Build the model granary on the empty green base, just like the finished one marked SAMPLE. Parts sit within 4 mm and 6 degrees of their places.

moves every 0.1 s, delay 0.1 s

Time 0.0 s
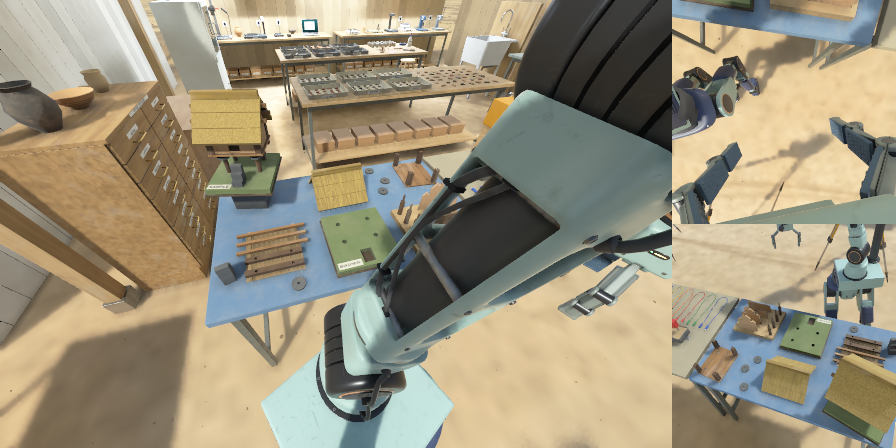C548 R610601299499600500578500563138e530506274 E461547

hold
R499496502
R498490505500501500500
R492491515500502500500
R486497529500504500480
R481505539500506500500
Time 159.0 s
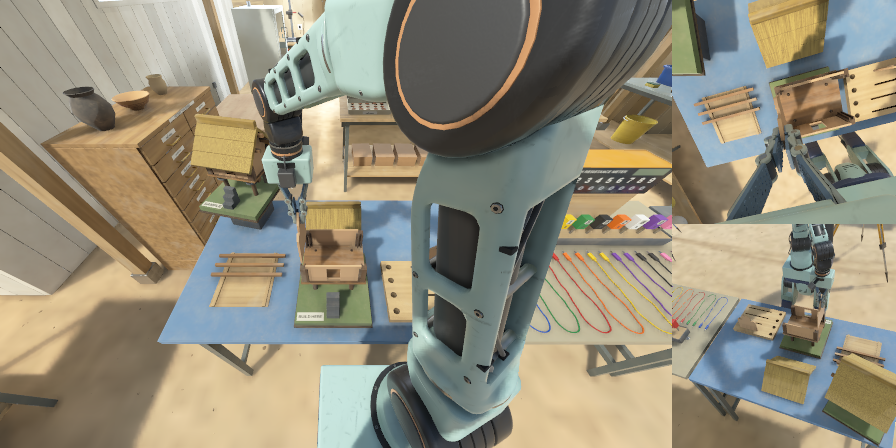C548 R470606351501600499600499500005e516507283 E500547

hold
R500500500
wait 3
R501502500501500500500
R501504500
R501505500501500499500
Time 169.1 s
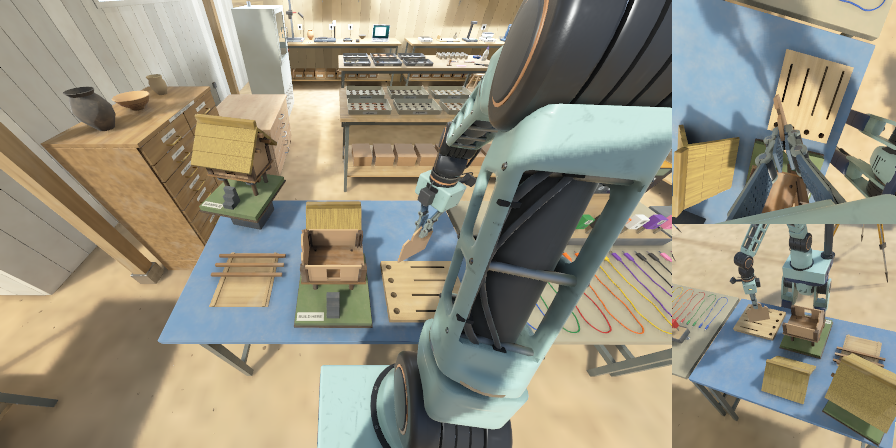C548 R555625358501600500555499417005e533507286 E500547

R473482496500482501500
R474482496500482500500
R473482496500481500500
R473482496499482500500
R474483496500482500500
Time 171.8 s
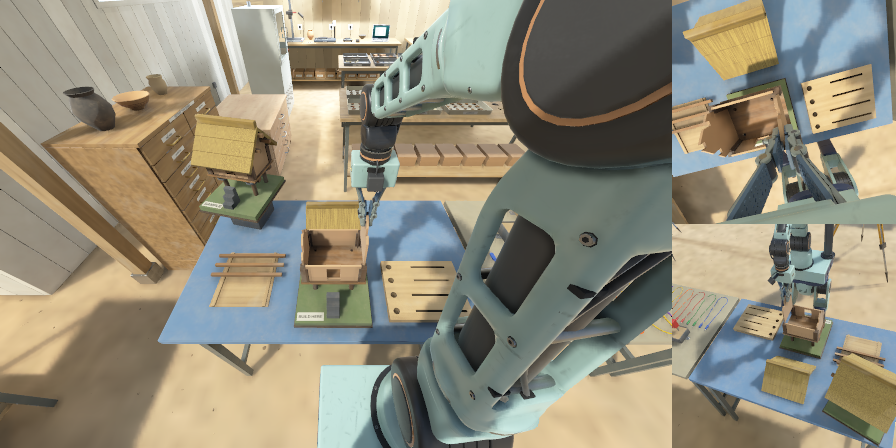C548 R515609352500600499600500500005e526504273 E500547

R500514500
R500519500
R500523500
R500523500
R500522500
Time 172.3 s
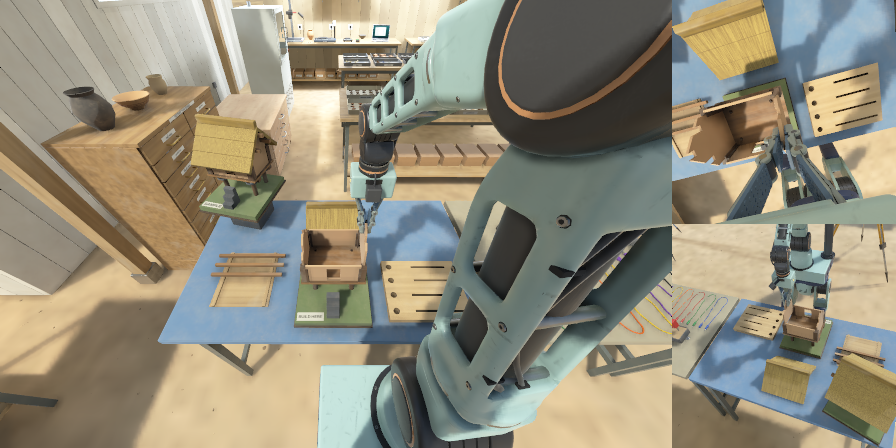C548 R515618352500600499600500500005e526505278 E500547

R500520501
R500515500
R500509500
R500504500
hold
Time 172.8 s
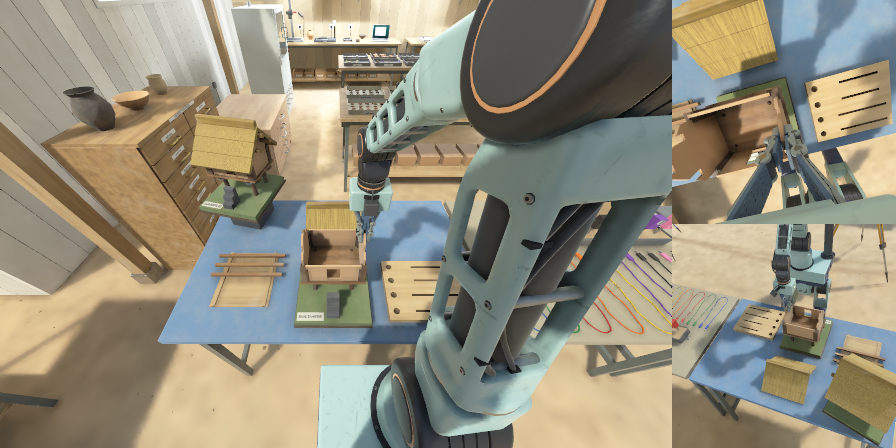C548 R515626352500600499600500500005e526506281 E500547

hold
R500503500500500500514
hold
hold
hold
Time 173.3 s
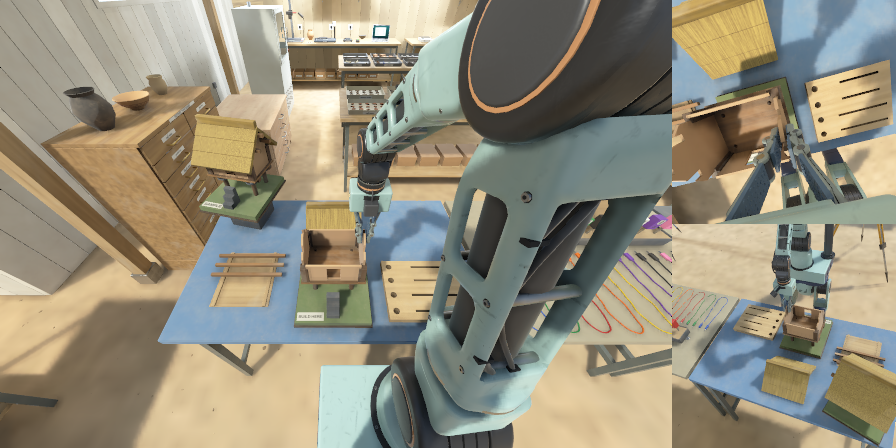C548 R515627352500600499600500500016e526506281 E500547

hold
hold
hold
R500498500
R500491500
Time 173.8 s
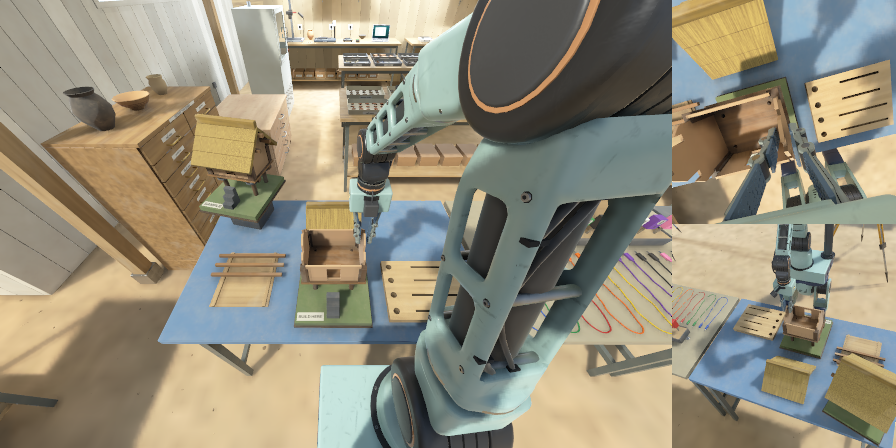C548 R515627352500600499600500500020e526506281 E500547

R500482500
R500472499
R498466500500499500500
R489471502500495500500
R477481506499490500500
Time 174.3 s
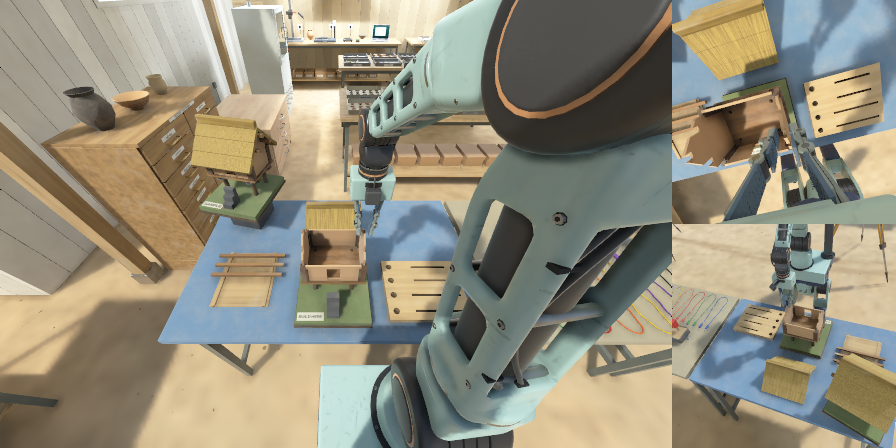C548 R514614352500600500600500502020e526504275 E500547

R467489509499485500500
R462494510500482500500
R460498510500482500500
R460500510500482500503
R460501510500482500500
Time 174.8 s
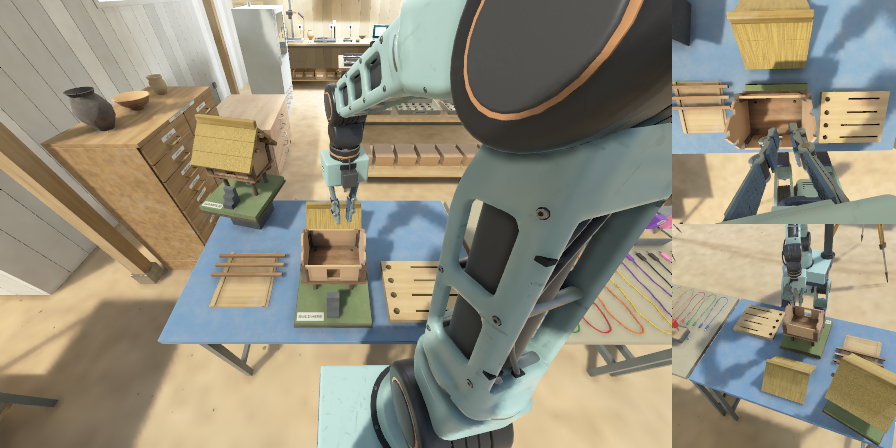C548 R495609357501600499595499531020e522506282 E500547

R460501510500481501500
R459502510500481501500
R461503510500483501500
R466505508500485501500
R471510507501486500500
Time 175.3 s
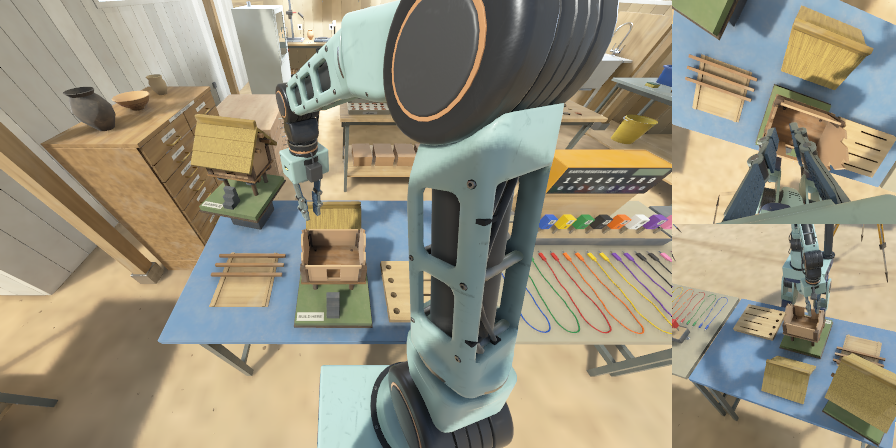C548 R473610362501600499579500561023e515511293 E500547

R470519507501486500500
R466527509500485501503
R463533510500484501500
R462535509500482501500
R460536509500482501500
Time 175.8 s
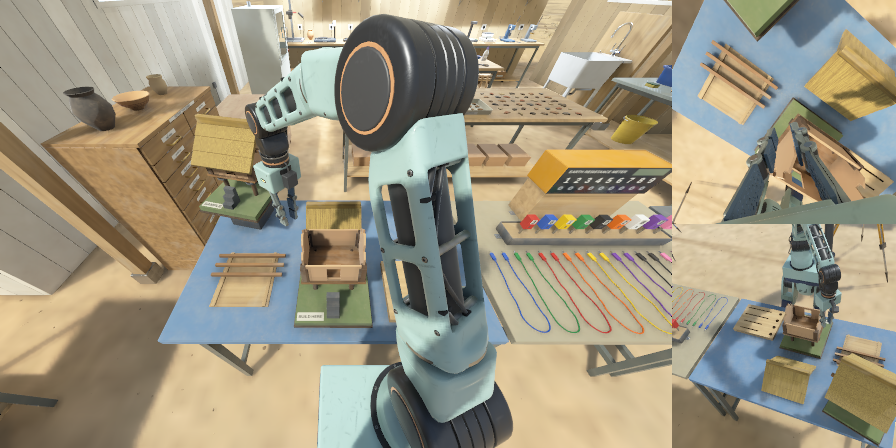C548 R455624366501600498558501582026e505522306 E500547

R461535510501482501500
R461536510501482501500
R461535509501482501500
R460536509501482501500
R461537509501483501500
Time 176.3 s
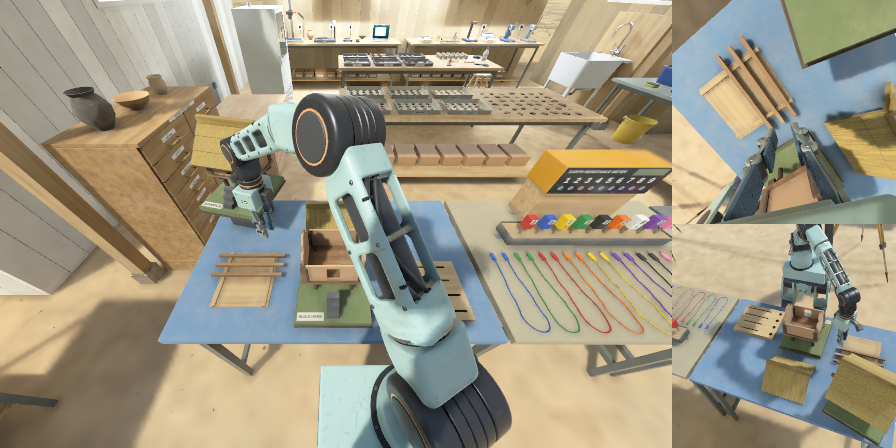C548 R433643371501600499526501597026e491541319 E500547

R464538509500483501500
R468539508500485501500
R478539505501490501500
R488535502501495500500
R496527502
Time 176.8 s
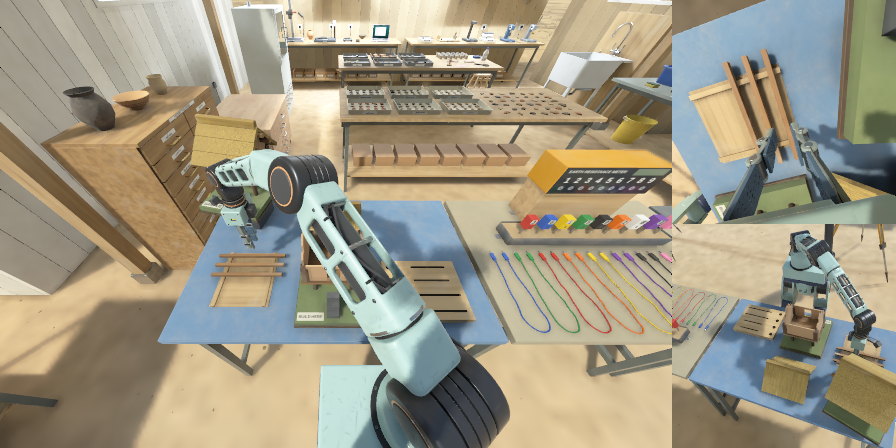C548 R417664375501600498501502600026e479563325 E500547

R500521501501500501500
R500513500
R500507500
hold
hold
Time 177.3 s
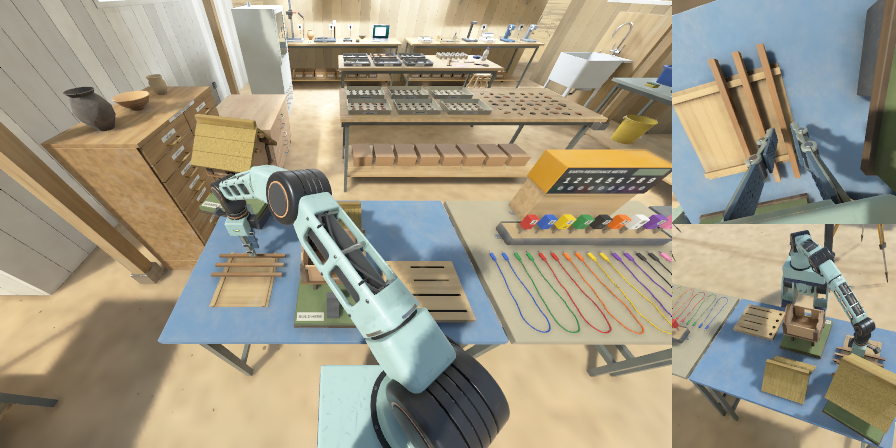C548 R416673375500600499500501600026e478566325 E500547

hold
hold
hold
R500505499501500500500
R500510498502500500500
R500514499
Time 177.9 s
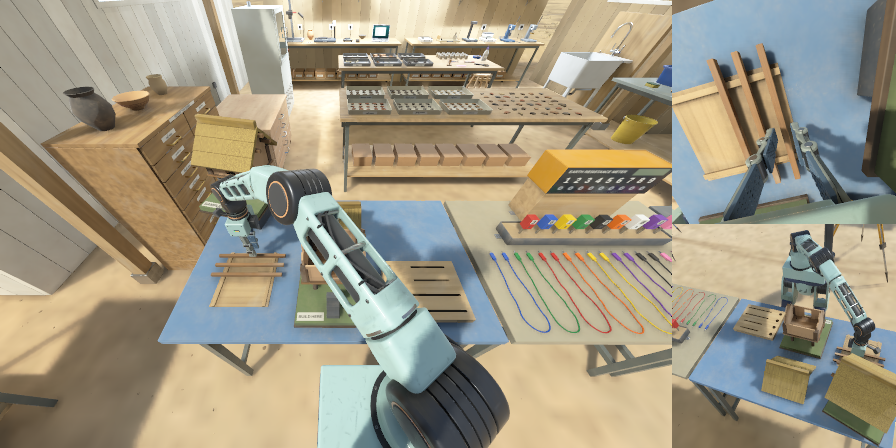C548 R416674375500600499500501600026e478566325 E500547

R500515500501500501500
R500514500
R501510500
hold
hold
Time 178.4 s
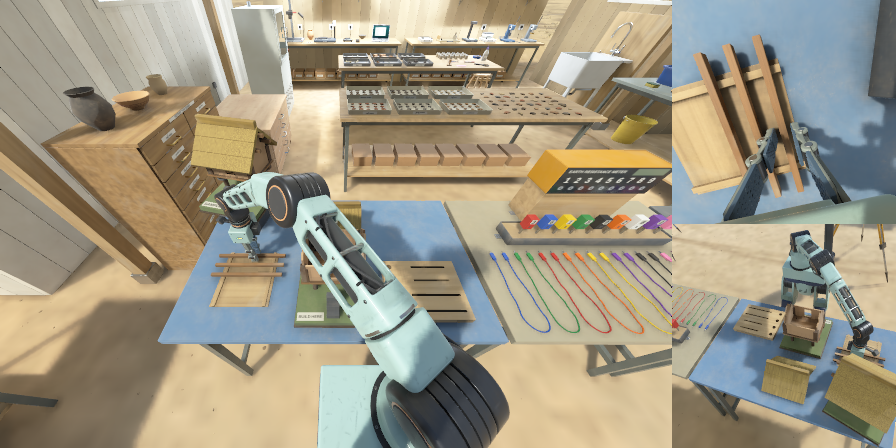C548 R416681375499600501500499600026e477569326 E500547

R500500500500500500474
R500500500
hold
hold
hold
